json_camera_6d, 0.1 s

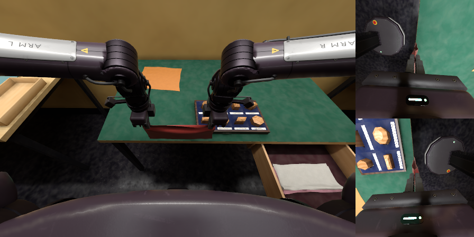R 134 27 512, 0 58 81, -1 81 -58, 3. L -125 27 513, 0 58 82, 0 -82 58, 3. Base. Head 0 54. Camera 1389, 0 -58 -82
{"right": {"position": [0.134, 0.027, 0.512], "rotation": [1.000, 0.003, -0.005, -0.005, 0.814, -0.580], "gripper": 0.003}, "left": {"position": [-0.125, 0.027, 0.513], "rotation": [-1.000, 0.002, 0.002, -0.001, -0.815, 0.579], "gripper": 0.003}, "base": [0.000, 0.000, 0.000], "head": [0.001, 0.951]}

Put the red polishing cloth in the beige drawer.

{"right": {"position": [0.134, 0.027, 0.512], "rotation": [1.000, 0.003, -0.004, -0.005, 0.814, -0.580], "gripper": 0.004}, "left": {"position": [-0.125, 0.027, 0.513], "rotation": [-1.000, 0.000, -0.001, -0.001, -0.815, 0.579], "gripper": 0.005}, "base": [-0.002, -0.045, 0.000], "head": [-0.001, 0.950]}
